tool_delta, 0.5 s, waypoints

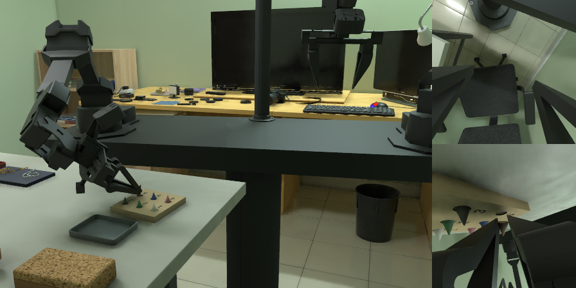R -158 270 714, 70 62 35, -44 0 90, 10. L 243 85 807, -2 100 6, 99 3 -17, 66. Camera 300, 0 25 97, 100 2 0

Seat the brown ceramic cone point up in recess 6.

R503499502500500500515 L500500500500500500500
